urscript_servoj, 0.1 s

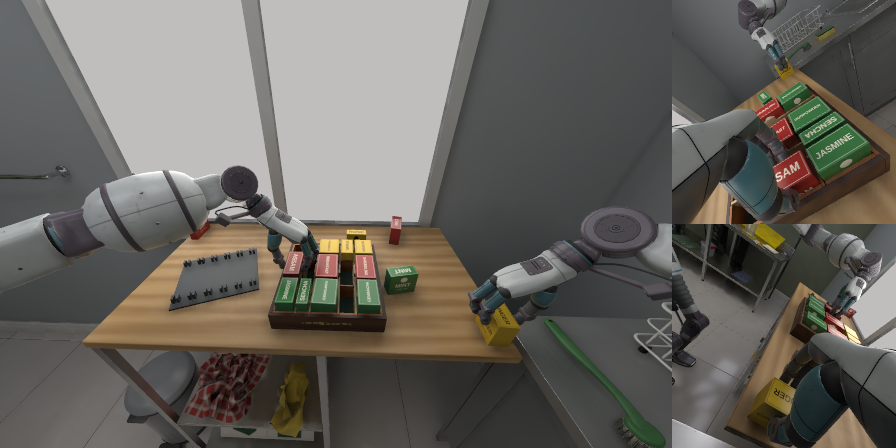R joints 91 81 -68 114 118 -68 -62, 552 -360 977, 1 1 -100, 6 100 1, 52, tips 21 22 153, 29 94 155, 6 94 155. L joints 107 51 -80 100 110 -67 -46, 690 136 997, -1 0 -100, 1 100 0, 39, tips 22 -29 153, 30 -87 155, 5 -88 154. Torso joints 445. Base. Head 2 32. Camera 223 3 1422, 85 3 -53, 3 -100 0
servoj([1.5829, 1.4193, -1.1811, 1.9832, 2.0533, -1.1882, -1.0829]) # right
rq_move(143) # right
set_thumb([0.021, 0.022, 0.153]) # right
set_index([0.029, 0.094, 0.155]) # right
set_middle([0.006, 0.094, 0.155]) # right
servoj([1.8590, 0.8883, -1.3909, 1.7520, 1.9275, -1.1613, -0.8090]) # left
rq_move(172) # left
set_thumb([0.022, -0.029, 0.153]) # left
set_index([0.030, -0.087, 0.155]) # left
set_middle([0.005, -0.088, 0.154]) # left
set_torso([0.445])
set_base([0.000, 0.000, 0.0000])
set_head([0.0338, 0.5601])

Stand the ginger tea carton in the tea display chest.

rq_move(161) # right
set_thumb([0.021, 0.027, 0.153]) # right
set_index([0.029, 0.088, 0.155]) # right
set_middle([0.006, 0.089, 0.155]) # right
servoj([1.8573, 0.8881, -1.3910, 1.7513, 1.9266, -1.1605, -0.8101]) # left
rq_move(204) # left
set_thumb([0.022, -0.033, 0.153]) # left
set_index([0.030, -0.084, 0.155]) # left
set_middle([0.005, -0.087, 0.154]) # left
set_base([0.000, 0.000, -0.0001])
